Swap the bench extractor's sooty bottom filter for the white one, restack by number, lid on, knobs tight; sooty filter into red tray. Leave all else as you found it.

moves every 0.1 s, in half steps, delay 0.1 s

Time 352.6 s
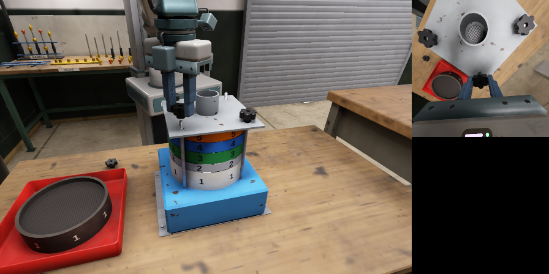C530 R488542350500600500585500447033e452455425

R500510500
R500510500
R500512500
R500512500
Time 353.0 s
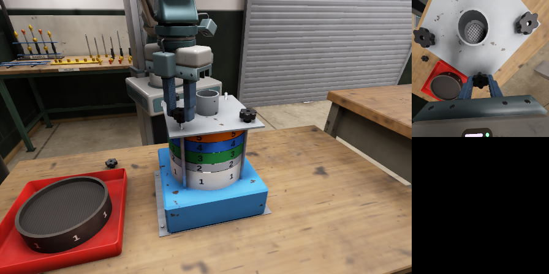C530 R488544350500600500585500447033e452455424

R500510500
R500510500
R500510500
hold
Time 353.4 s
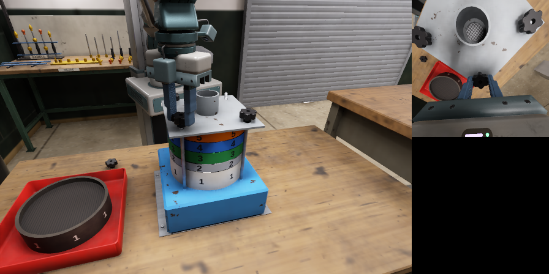C530 R488547350500600500585500447033e452456424

hold
R500504500500548500500
R500504500500596500500
R500504500500616502500
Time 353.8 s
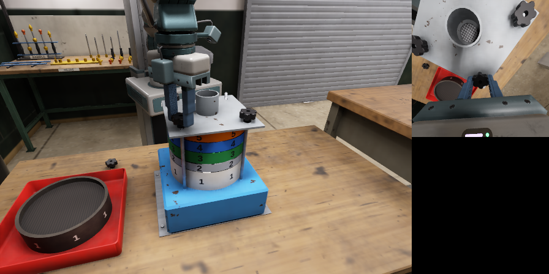C530 R488547350501600500570500429033e453456424

R500504500500620500500
R500502500500620500500
R501502498500620500500
R501502498500620500500
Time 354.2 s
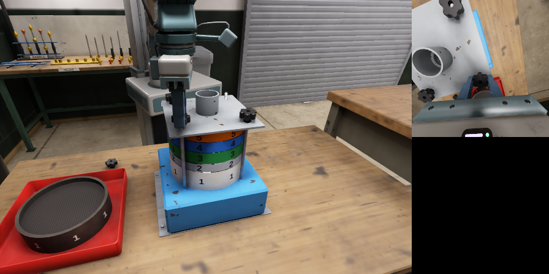C530 R488547350500600500491500400033e460454426

R500502498500618500500
R500502498498618500500
R500502498498620500500
R499502496500620500500
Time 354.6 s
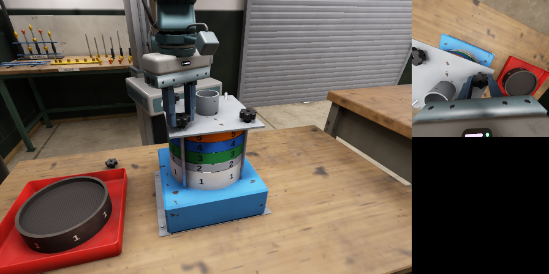C530 R488547350501600500418501443033e466453427

R499502496498618500500
R499502496498618500500
R497500497498620500500e522502505
R497500497499620502500
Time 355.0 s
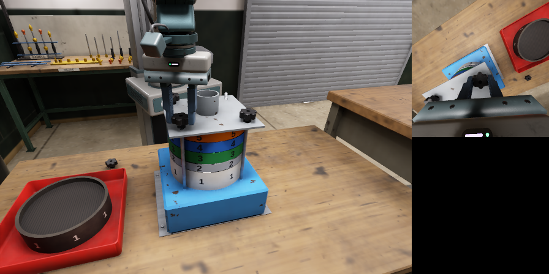C530 R488547350501600500401501515033e472453429

R497500497498618500500
R498500499499618502500
R498500499499620502500
R496500499498620500500
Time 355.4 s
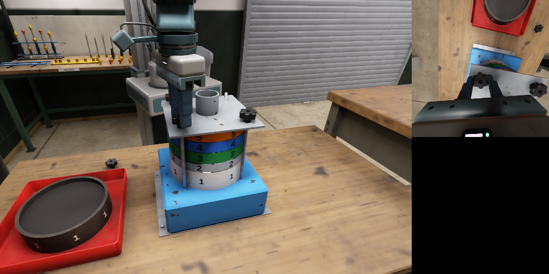C530 R488547350501600500458500591033e478454430

R496500499499618502500
R496500499499618502500
R496498501499618502500
R496498501499618502500
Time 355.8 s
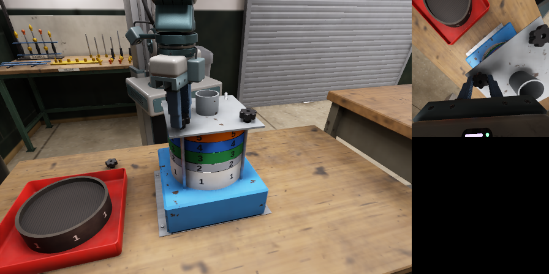C530 R488547350501600500543499590033e484455431

R496498501499610502500
R496498501499570502500
R496498501499526502512
hold
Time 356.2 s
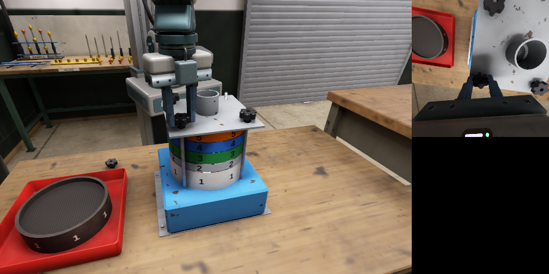C530 R488547350501600500588499547036e490457432

hold
hold
R502500500500492500500
R500500500502452500500
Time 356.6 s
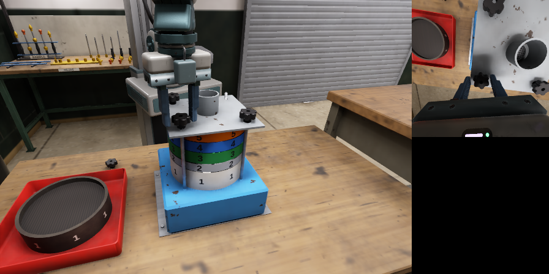C530 R488547350500600500588500547045e490457432

R500500500502408500500
R500500500500386500500
R500500500500382500500
R500500500500382500500
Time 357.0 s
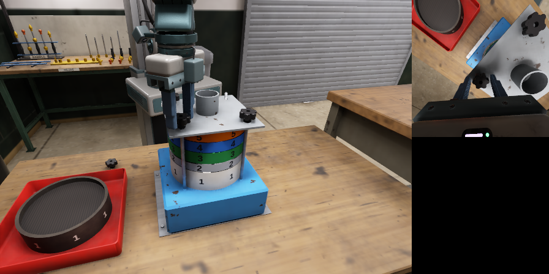C530 R488547350500600500540500592045e486456431

R500500500502382500500
R498500500502382501500
R500500500500382500500
R500500500500382500500
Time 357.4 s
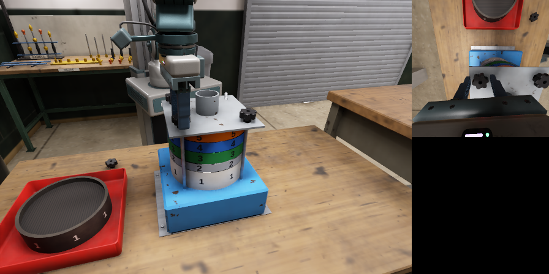C530 R488547350500600500455500589045e480454430

R498500500502384500500
R500500500502384500500
R500502500500382500500
R500500500500382500500
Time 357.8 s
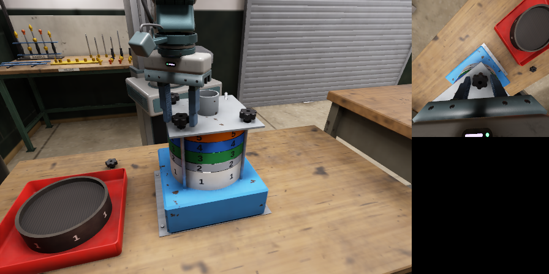C530 R488547350500600500403500523045e473454429

R500500500500382500500
R500500500500382500500
R500500500500382502500
R500500500502382501500
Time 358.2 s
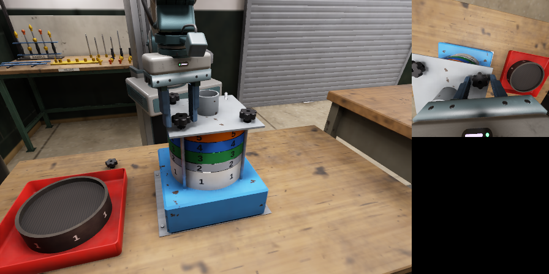C530 R488547350500600500420500440045e467453428

R500502500502384500500
R500502500500384500500
R500500502500382500500e465504490
R500500502500382500500
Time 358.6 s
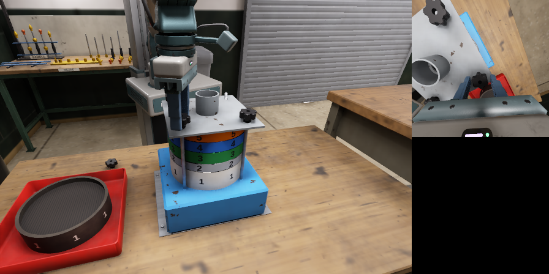C530 R488547350500600500494500400045e462454426

R498500499500382500500
R500500500502382500500
R502500500502390500500
R500500500500432500500
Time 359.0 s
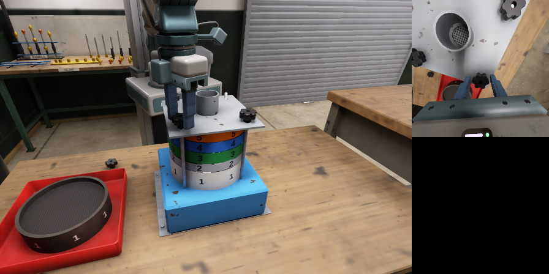C530 R488547350500600500572500431045e454456424

R500500500500476500500
R502500501500496500500
R500500500
hold
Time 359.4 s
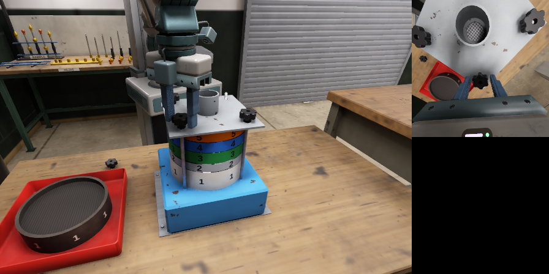C530 R488547350500600500585500447045e452456423

hold
R500500500500500500460
R500500500500500500460
R500500500500500500464
hold
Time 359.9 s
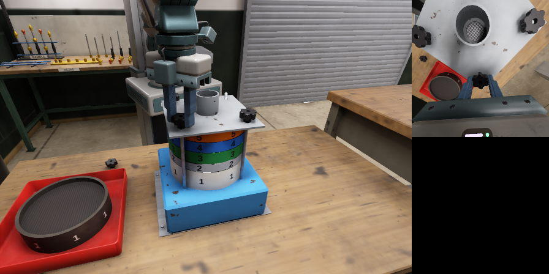C530 R488547350500600500585500447033e452456423

R500500502500508500500
R500500502500550500500
R500500502500592500500
R500500500500614500500
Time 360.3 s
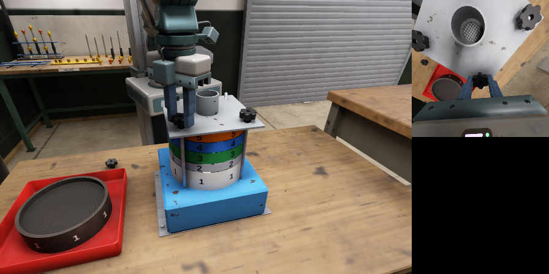C530 R488547350500600500576500435033e453456424

R500500500498618500500
R500500500498618500500
R500500500498618500500
R500500500498618500500
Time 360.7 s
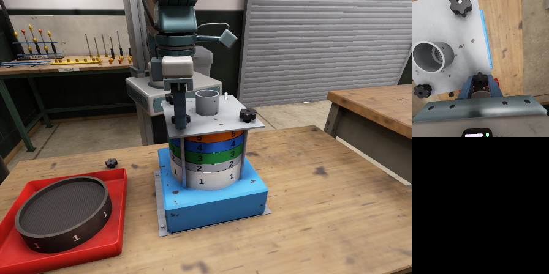C530 R488547350500600501501501400033e460454425

R500500500498618500500
R500500500499618502500
R498500500499618502500
R498500500499618502500
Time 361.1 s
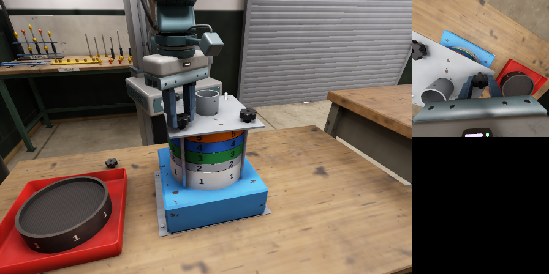C530 R488547350501600501424501435033e466454427

R498500500499618502500
R498500500499618502500
R498498499499616502500
R498498500499616502500
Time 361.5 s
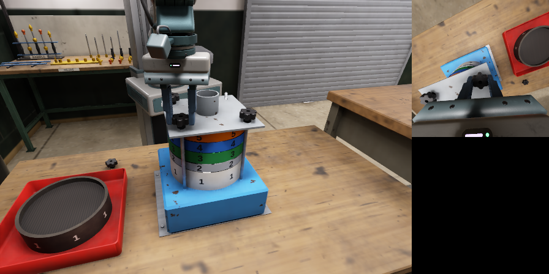C530 R488548350501600500401501516033e472453429

R498498500499618502500
R498498500500618502500
R498498500500618502500
R498498500500618502500e526504504
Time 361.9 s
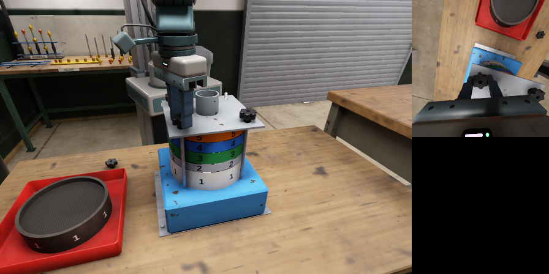C530 R488548350501600500449500586033e478454430

R498498500500618502500
R496498501500618502500
R496498501500618502500
R496498501500618502500
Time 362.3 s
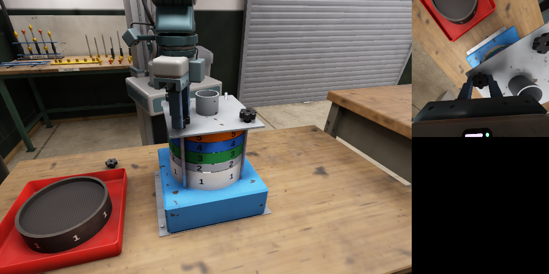C530 R488548350501600500522500597033e484455431

R496498501500610502500
R498498500500568502500
R498498500500526502512
hold
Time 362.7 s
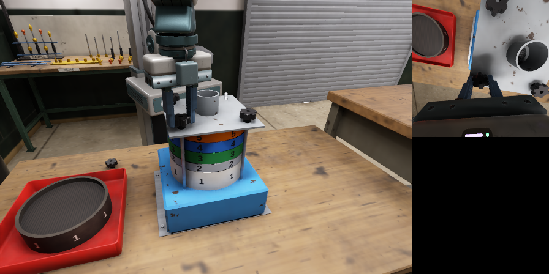C530 R488548350501600500587499549033e490457431

hold
R500500502500498500500
R500500502500490500500
R500500500500452500500
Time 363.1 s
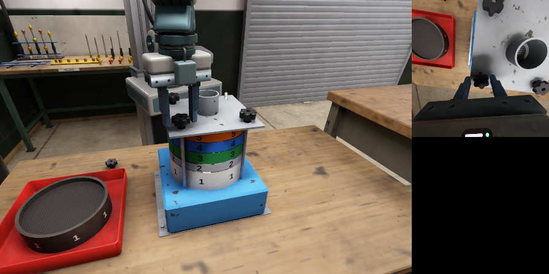C530 R488548350500600500589500547045e490457432

R500500500500408500500
R500500500502386500500
R498500500502382500500
R500500500500382500500
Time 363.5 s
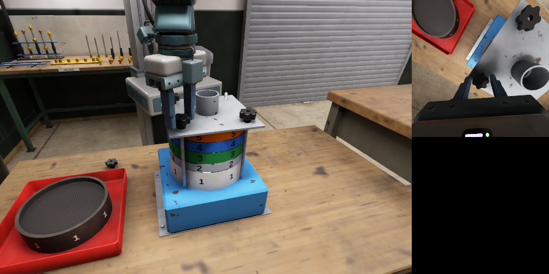C530 R488548350500600500550500587045e486456431

R500500500500382500500
R500500500500382500500
R500500500502384500500
R500500500502384501500
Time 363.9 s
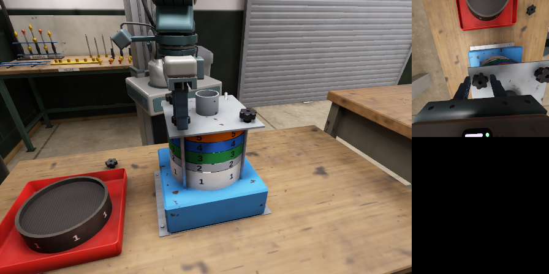C530 R488548350500600500475500597045e479454430

R500500500500382500500
R500500500500382500500
R498500500500382500500
R500500500502382500500
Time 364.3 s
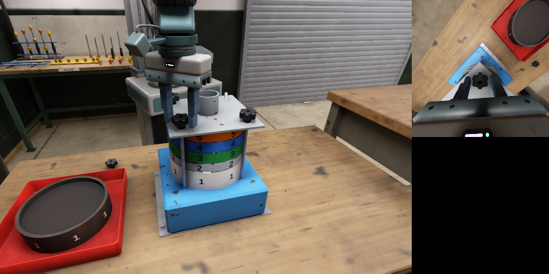C530 R488548350500600500406500534045e473453429

R500500500502382500500
R500500500500384500500
R500500500500384500500
R500500500500382500500
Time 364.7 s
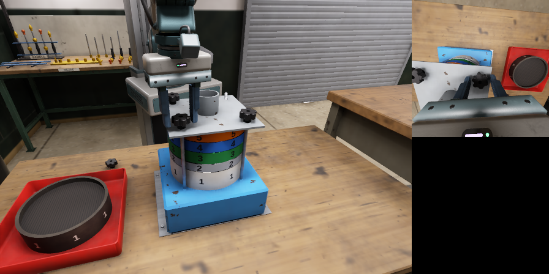C530 R488547350500600500414500450045e467453428

R500502500500382500500
R500502500500382500500
R500500500500382502500
R500498500500382500500
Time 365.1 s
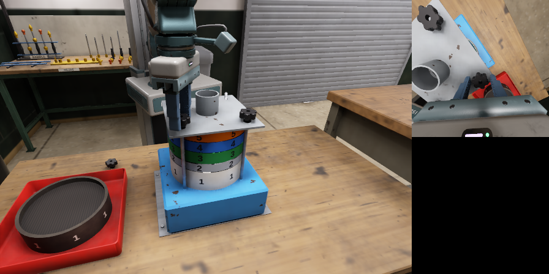C530 R488548350500600500483500401045e461454426

R500500500500382500500e465508490
R500500500500384500500
R500500500502392500500
R500500500500430500500
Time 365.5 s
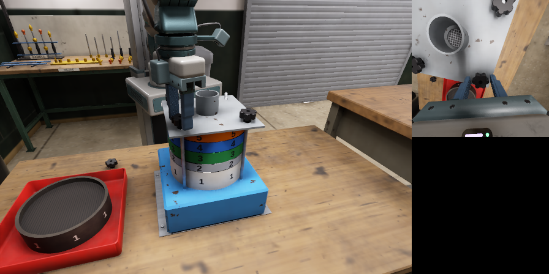C530 R488548350500600500565500424045e454455424

R500500500500474500500
hold
hold
R500502500500500500460
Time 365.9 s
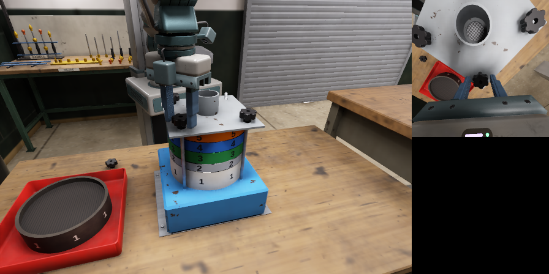C530 R488547350500600500585500447045e452456423

R500500502500500500460
R500500502500500500460
R500500502500500500490
R500500502500508500490
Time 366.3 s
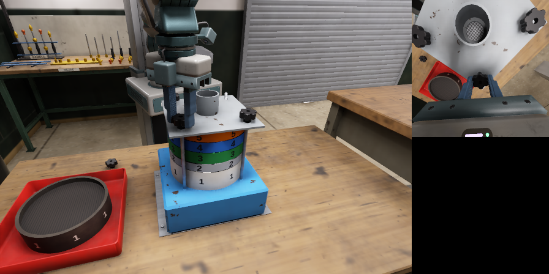C530 R488548350500600500585500447033e452456423

R500500502500550500490
R500500502500594500500
R500500502500614500500
R500500500498618500500
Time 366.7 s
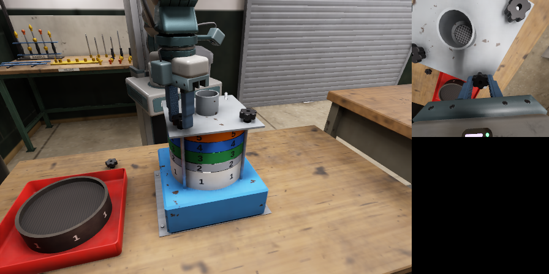C530 R488548350500600500562500421033e455455424

R500500500498618500500
R500500500498618500500
R500500500498618500500
R500500500498618500500
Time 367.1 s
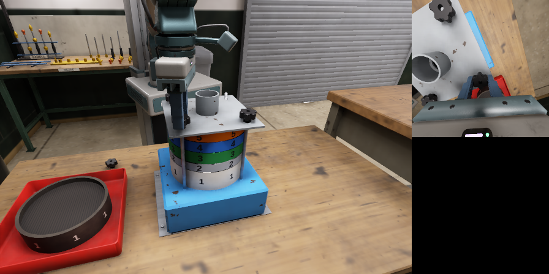C530 R488548350501600500480501402033e461454426

R500500500498618500500
R500500500499618502500
R498498500499618502500
R498498500499618502500
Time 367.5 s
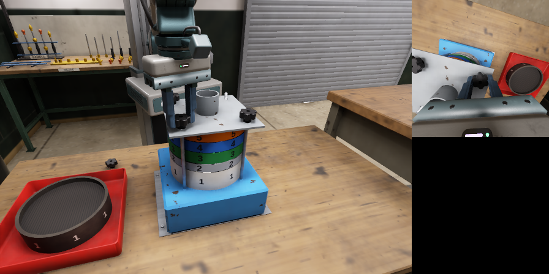C530 R488548350501600500412501453033e468453427

R498498499499618502500
R498498499499618502500
R498498499499616502500
R498498500499616502500
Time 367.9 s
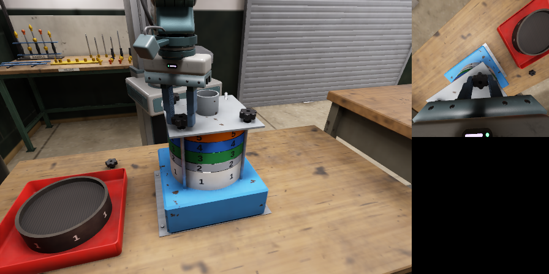C530 R488548350501600500407501537033e474453429

R498498500499618502500e524504504
R498498500500618502500
R498498500500618502500
R498498500500618502500
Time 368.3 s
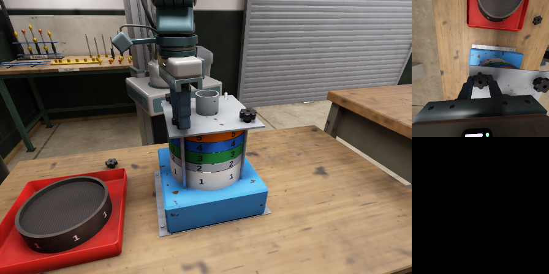C530 R488548350501600500458500591033e479454430

R496498501500618502500
R496498501500618502500
R496498501500618502500
R496496501500610502500
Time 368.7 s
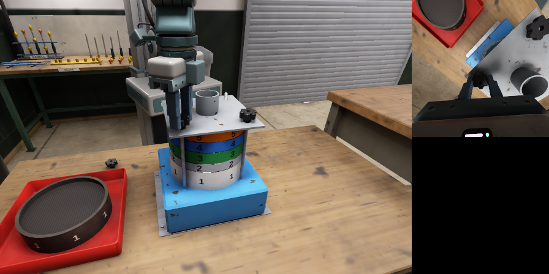C530 R488548350501600500552500585033e486456431

R496496501500570502500
R497496503500526502512
hold
R500500502500492500500
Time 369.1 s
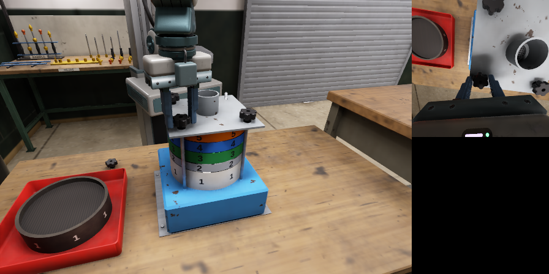C530 R488548350501600500588500547045e490457432

R502502500500450500500
R500502500500406502500
R500500500500386502500
R500500500502384500500
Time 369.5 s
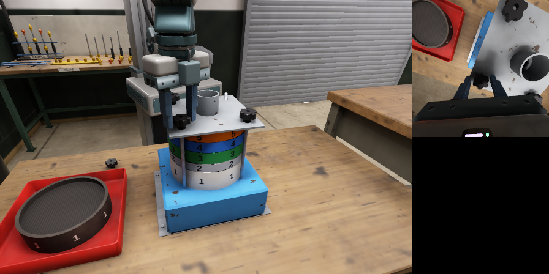C530 R488548350500600500575500567045e488456431

R500500500502382500500
R500500500502382500500
R500500500502382500500
R500500500500382500500
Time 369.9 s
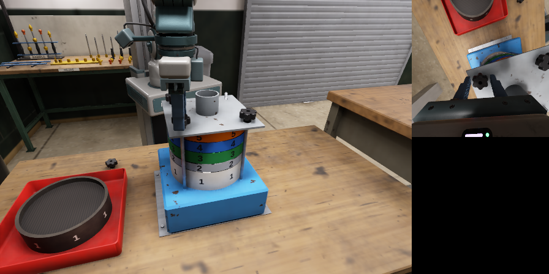C530 R488548350500600500486500599045e481455430

R498500500500382500500
R500500500500384500500
R500500498502384500500
R500500500502382500500
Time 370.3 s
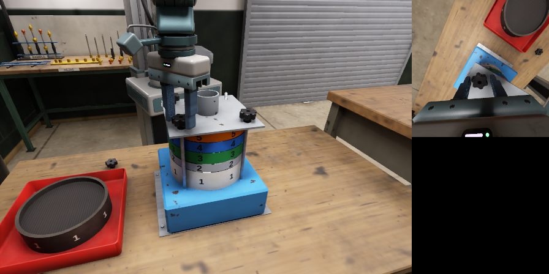C530 R488548350500600500415500553045e475454429

R500500500500382500500
R500500500500382500500
R500500500500382502500
R500502500500382500500
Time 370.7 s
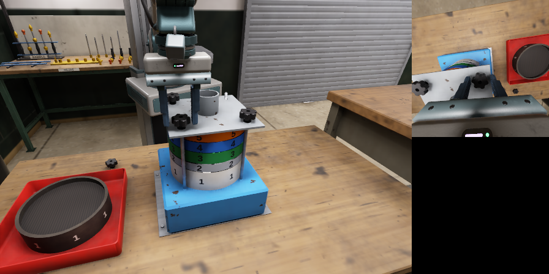C530 R488548350500600500405500469045e469453428

R500502502502382500500
R500500500502384500500
R500500500500384500500
R500500500500382500500
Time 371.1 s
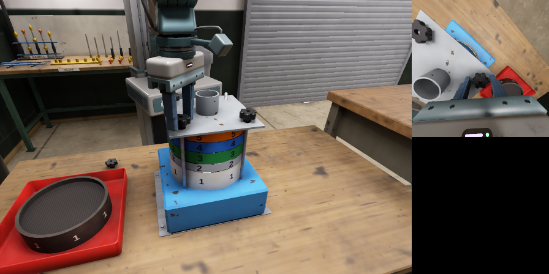C530 R488548350500600501462501407045e463454426

R500500500500382500500
R500500500500382500500
R500500502500382500500
R500500502500390500500e467510490
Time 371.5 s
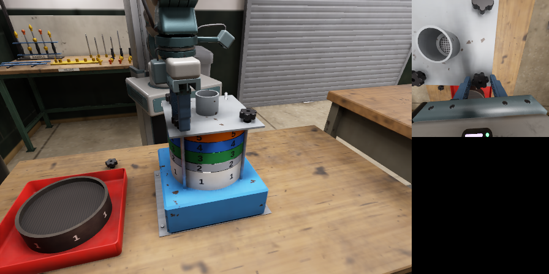C530 R488548350500600500547500412045e457455425

R500500500500432500500
R500500498500476500500
R502500500500496500500
hold
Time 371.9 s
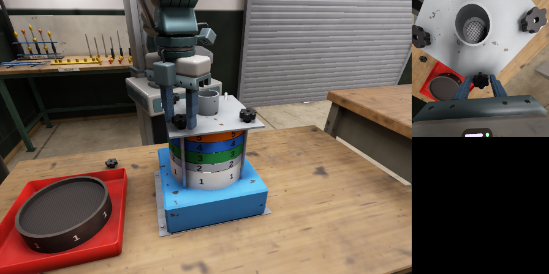C530 R488548350500600500585500447045e452456423

R500500500500500500460
R500500500500500500460
R500500500500500500460
hold
hold
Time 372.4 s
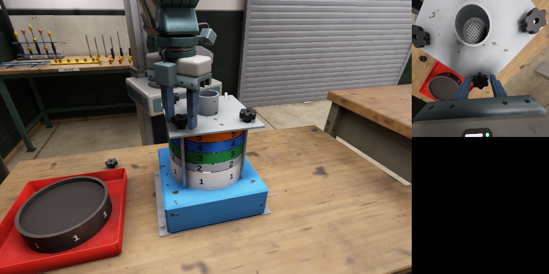C530 R488548350500600500585500447045e452457423

R500500500500500500461
R500500500500508500500
R500500500500550500500
R500500500500592500500
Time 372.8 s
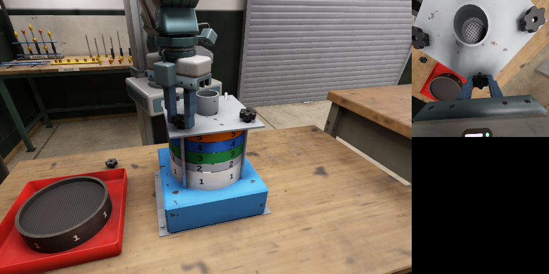C530 R488548350500600500581500442033e452456423

R500500500500614500500
R500500500500618500500
R498500500500618500500
R498500500498618500500
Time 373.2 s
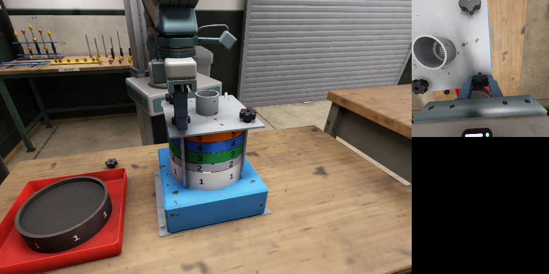C530 R488548350500600500512500401033e458455425

R498498500498618500500
R498498500498618500500
R498498500498618500500
R498498500498618500500
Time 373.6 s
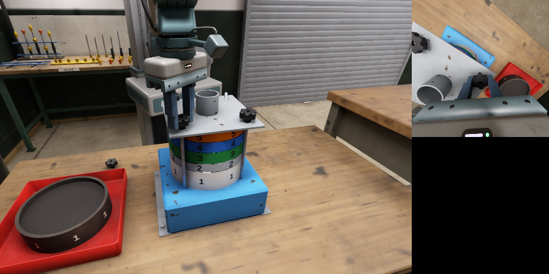C530 R488548350501600501432501427033e464454427

R498498500498616500500
R498498500499616502500
R498498500499618502500
R498498500499618502500
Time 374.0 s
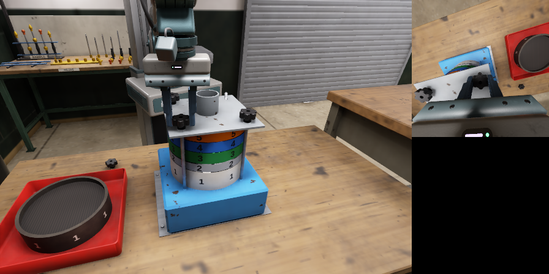C530 R488548350501600501400501505033e471454428

R498498500499618502500
R498498500499618502500
R498498500499618502500
R498498500499618502500
